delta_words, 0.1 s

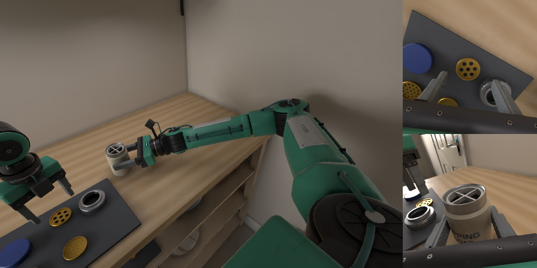R -281 452 452, -95 18 -25, -26 0 97, 65. L -381 435 271, 0 100 1, 44 -1 90, 77. Base. Camera 505, 0 61 80, 100 0 0

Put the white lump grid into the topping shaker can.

R down 3 tipaway 0 close 10 L left 3 down 24 near 5 ccw 1 B500500500
